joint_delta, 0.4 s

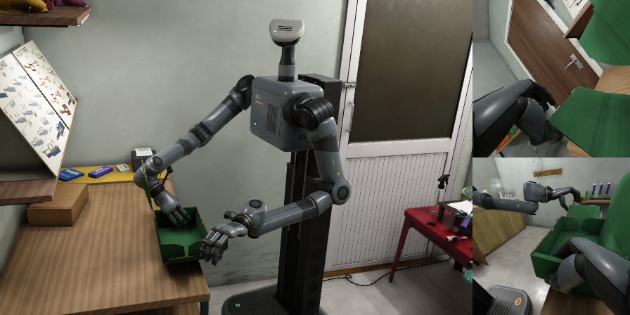R joints 41 19 -44 69 93 -82 -34, 461 24 33, -62 7 -78, 12 99 0, 4, tips 15 38 123, 25 58 124, 6 58 124, -14 58 119. L joints -21 13 -2 103 -66 -27 84, 521 388 91, 59 30 -75, -65 -37 -66, 47, tips 16 -14 123, 26 -78 125, 6 -78 125, -15 -79 121. Torso joints 728. Base. Camera 975 1405 807, -43 -84 -34, -89 45 4

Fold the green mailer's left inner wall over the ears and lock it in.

R506487500460513485490497t506528486i499482492m500494497r500499500 L509617414664837351242498t501499499i500500501m500500500r500500500 B500500500
